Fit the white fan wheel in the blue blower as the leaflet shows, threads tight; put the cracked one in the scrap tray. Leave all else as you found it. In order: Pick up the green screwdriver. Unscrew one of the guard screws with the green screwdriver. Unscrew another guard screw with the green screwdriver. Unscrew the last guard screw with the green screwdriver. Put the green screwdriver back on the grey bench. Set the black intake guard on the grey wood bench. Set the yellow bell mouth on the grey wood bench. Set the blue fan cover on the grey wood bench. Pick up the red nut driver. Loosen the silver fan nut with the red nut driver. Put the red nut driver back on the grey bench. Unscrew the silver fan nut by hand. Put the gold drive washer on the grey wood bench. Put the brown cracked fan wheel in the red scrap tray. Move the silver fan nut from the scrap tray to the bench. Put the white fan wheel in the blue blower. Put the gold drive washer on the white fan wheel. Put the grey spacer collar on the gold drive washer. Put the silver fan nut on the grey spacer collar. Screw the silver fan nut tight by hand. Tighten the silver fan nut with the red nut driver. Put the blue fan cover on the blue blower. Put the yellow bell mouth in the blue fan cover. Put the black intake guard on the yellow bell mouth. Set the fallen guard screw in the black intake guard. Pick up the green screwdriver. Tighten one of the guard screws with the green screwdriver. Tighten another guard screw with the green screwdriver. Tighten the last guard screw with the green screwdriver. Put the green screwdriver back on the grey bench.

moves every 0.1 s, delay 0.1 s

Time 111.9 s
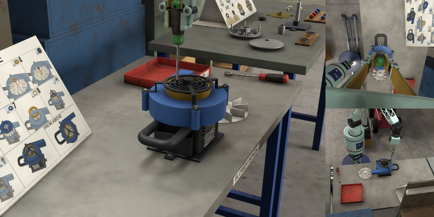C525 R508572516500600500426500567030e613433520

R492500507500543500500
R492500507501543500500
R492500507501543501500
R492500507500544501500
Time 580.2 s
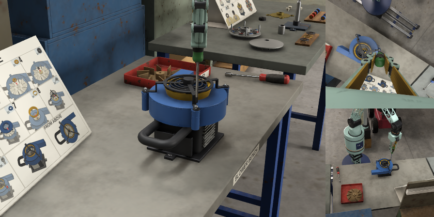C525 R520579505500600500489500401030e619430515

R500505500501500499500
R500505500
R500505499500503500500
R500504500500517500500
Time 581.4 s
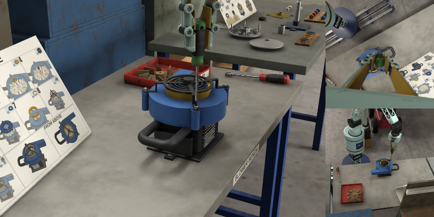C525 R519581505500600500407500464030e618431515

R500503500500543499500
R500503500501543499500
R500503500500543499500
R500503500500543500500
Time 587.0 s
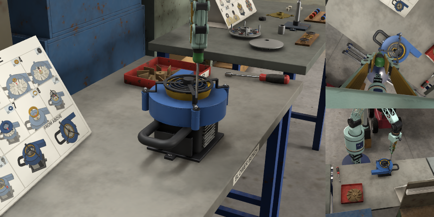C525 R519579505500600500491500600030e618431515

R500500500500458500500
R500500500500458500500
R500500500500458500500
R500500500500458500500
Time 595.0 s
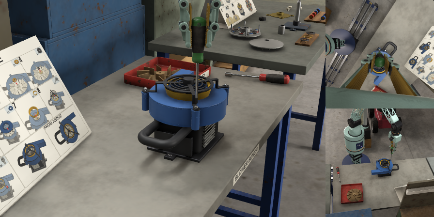C525 R519579505500600500400500495030e618431515

R500508500500465500500
R500505500500495500500
R500503500500526500500
R500503500500541500500
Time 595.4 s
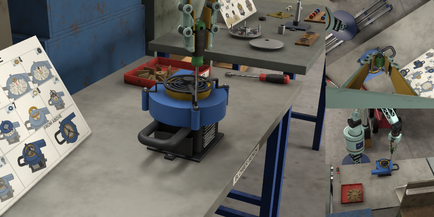C525 R519581505500600500405500468030e617431515

R500503500500543500500
R500503500500543500500
R500503500500543500500
R500503500500543500500
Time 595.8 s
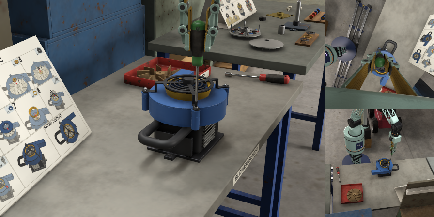C525 R519581505500600500404500528030e617431515

R500503500500544500500
R500503501500544500500
R500503501500543500500
R500503501500543500500
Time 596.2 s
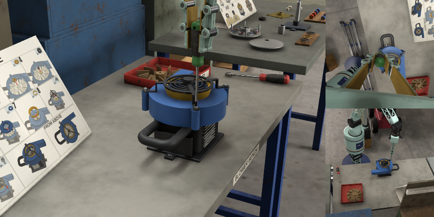C525 R519581505500600500438500578030e617431515

R500503500500543500500
R500503500500543500500
R500503500500544500500
R500503500500544500500
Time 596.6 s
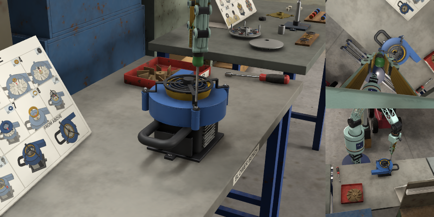C525 R519581505500600500494500600030e617431515

R500503500500543500500
R501503500500543500500
R501503500500543500500
R500503500500544500500
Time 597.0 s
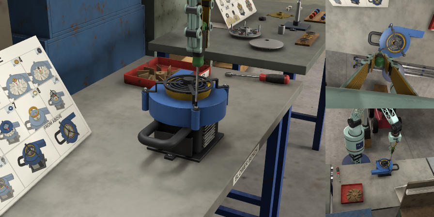C525 R519581505500600500553500585030e617431515

R500503500500544500500
R500503500500543500500
R500503500500543500500
R500503500500543500500
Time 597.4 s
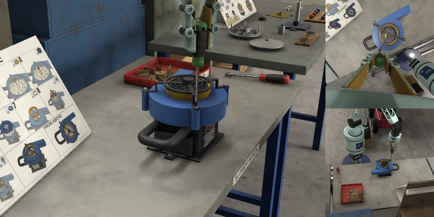C525 R520581505500600500592500539030e617431515

R500503500500544500500
R500503500500544500500
R500503500500543500500
R500503500500543500500
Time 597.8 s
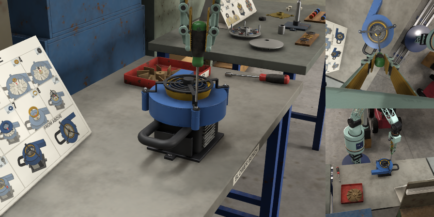C525 R520581505500600500598500478030e617431515

R500503499500544500500
R500503499500544500500
R500503500500543500500
R500503500500543500500
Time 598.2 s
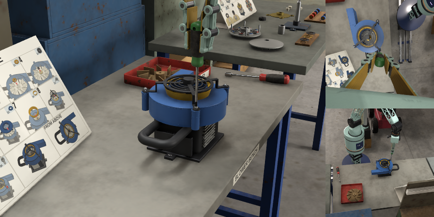C525 R519581505500600500567500426030e617431515

R500503500500538500500
R499503500500523500500
R500503500500509500500
hold
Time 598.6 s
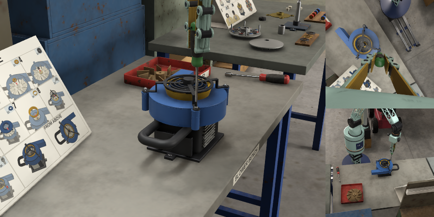C525 R519581505500600500531500405030e617431515

hold
R500498500
R500493500500498500500
R500493500500483500500
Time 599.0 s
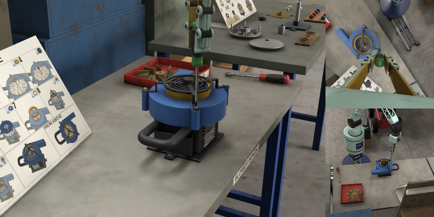C525 R519581505500600500530500405030e617431515

R500496501500467500500
R500500500500459500500
R501500500499459500500
R501500500500459500500
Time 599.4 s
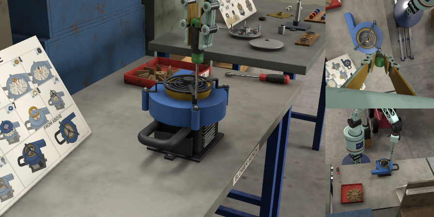C525 R520579505500600500570500429030e618431515

R500500501500458500500
R500499500500458500500
R500500500500458499500
R500500500500458500500
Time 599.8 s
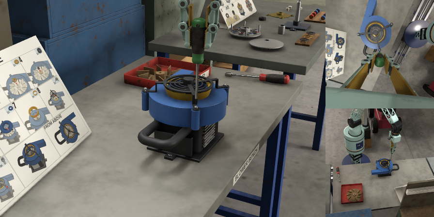C525 R520579505500600500598500481030e618431515

R500500500500458500500
R500499501500458500500
R500500501500458500500
R500500500500458500500
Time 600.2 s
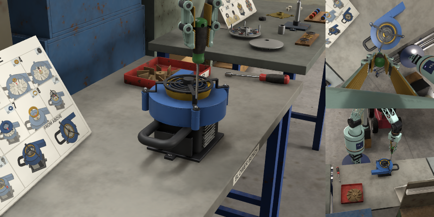C525 R520579505500600500591500542030e618431515

R500500500500458500500
R500499500500458500500
R499500500500458500500
R500500500500458500500
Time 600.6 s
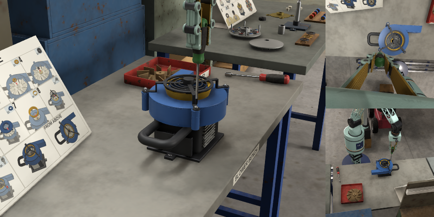C525 R520579505500600500550500587030e618431515

R500500500500458500500
R500500500500458500500
R499499500500458500500
R499500500500458500500
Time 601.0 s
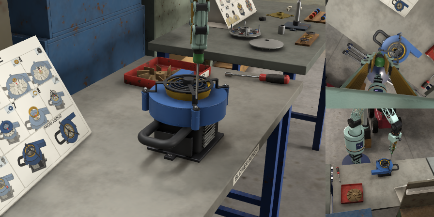C525 R519579505500600500491500600030e618431515

R500500500500458500500
R500500500500458500500
R500499500500458500500
R500500500500458500500
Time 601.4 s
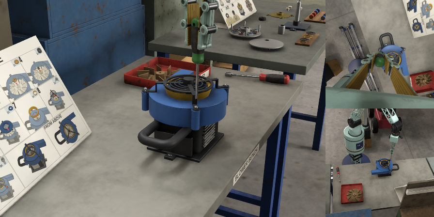C525 R519579505500600500435500576030e618431515

R500500500500458500500
R500500499500458500500
R500499499500458500500
R500500500500458500500
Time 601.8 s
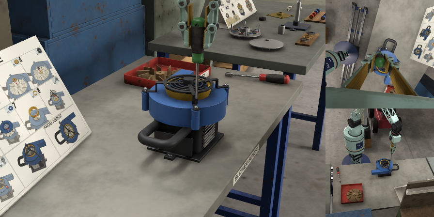C525 R519579505500600500403500525030e618431515

R500504500500458500500
R500507500500458500500
R500508500500466500500
R500505500500496500500
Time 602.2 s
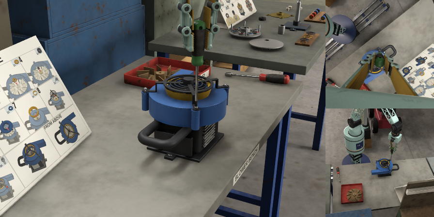C525 R519581505500600500406500465030e617431515

R500503500500526500500
R500503500500540500500
R500503500500543500500
R500503500500543500500
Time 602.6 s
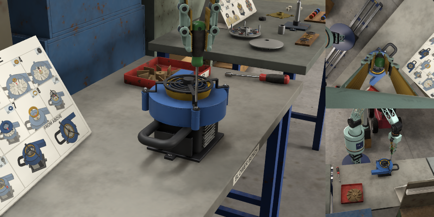C525 R519581505500600500400500497030e617431515

R500503500500543500500
R500503501500543500500
R500503501500544500500
R500503501500544500500
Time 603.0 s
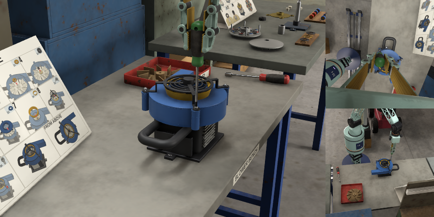C525 R519581505500600500417500556030e617431515

R500503500500543500500
R501503500501543500500
R500503500500544500500
R500503500500543500500
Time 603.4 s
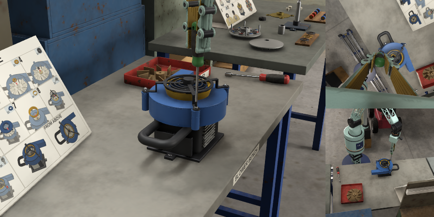C525 R519581505500600500465500593030e617431515

R500503500500543500500
R500503500500544500500
R500503500500544500500
R500503500500543500500
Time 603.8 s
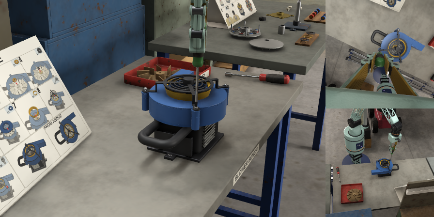C525 R519581505500600500525500597030e617431515

R500503500500543500500
R501503500500543500500
R501503500500543500500
R500503500500544500500
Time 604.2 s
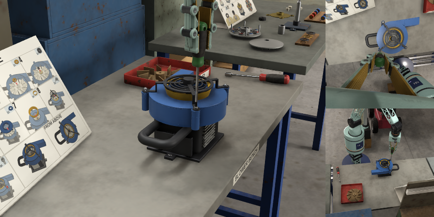C525 R520581505500600500576500565030e617431515

R500504500500544500500
R500504500500543500500
R501504500500543500500
R500504500500543500500
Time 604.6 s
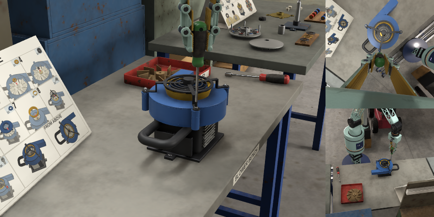C525 R520581505500600500600500509030e617431515

R500504500500544500500
R500504500500543500500
R500504500500544500500
R500504500500543500500
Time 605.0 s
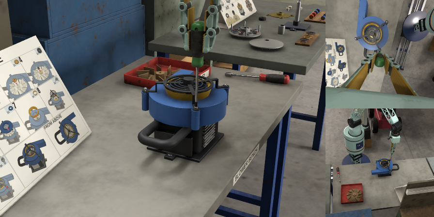C525 R520581505500600500587500450030e617431515

R500504500500543500500
R500504500500543500500
R500504500500539500500
R500504500500524500500
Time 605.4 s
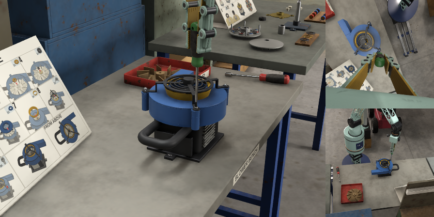C525 R520581505500600500542500409030e617431515

hold
hold
R500498500
R500494500500498500500
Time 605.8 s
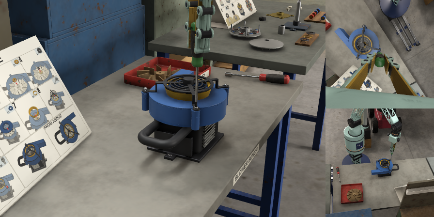C525 R519581505500600500530500405030e617431515

R500493500500483500500
R500497500500467500500
R500500500500459500500
R500500500500458500500
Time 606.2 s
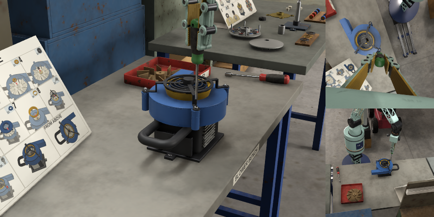C525 R519580505500600500558500419030e618431515

R500499500500458500500
R500499500500459500500
R500500500500459500500
R500500501500458500500
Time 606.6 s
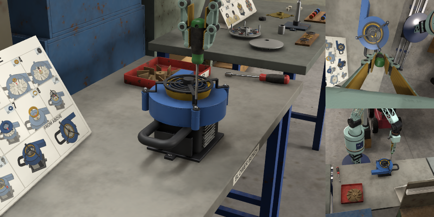C525 R519579505500600500594500467030e618431515

R500500501500458500500
R501500500500458499500
R500500500500458500500
R500500500500458500500
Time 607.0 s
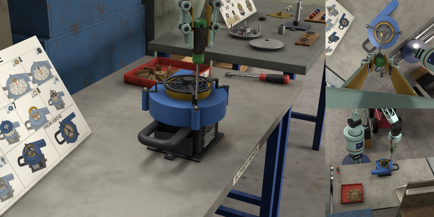C525 R520580505500600500596500527030e618431515

R500499500500458500500
R500500500500458500500
R500500500500458500500
R500500501500458500500
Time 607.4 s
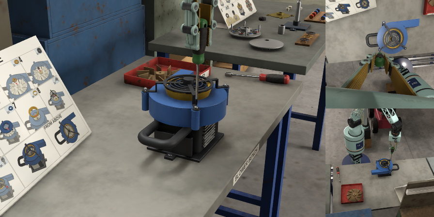C525 R520580505500600500563500578030e618431515

R500499500500458500500
R499500500500458500500
R499500500500458500500
R500500500500458500500
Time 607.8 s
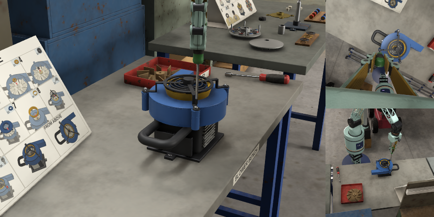C525 R519580505500600500507500600030e618431515

R500500500500458500500
R500500500500458500500
R500500500500458500500
R500499500500458500500
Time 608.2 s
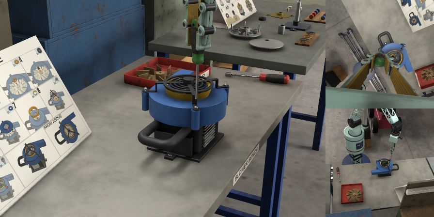C525 R519580505500600500448500585030e618431515

R500499500500458500500
R500500500500458500500
R500500499500458500500
R500500499500458500500
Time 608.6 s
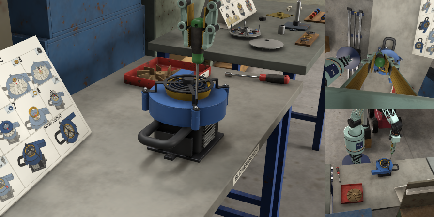C525 R519580505500600500408500539030e618431515

R500500500500458500500
R500504500500458500500
R500507500500458500500
R500508500500466500500
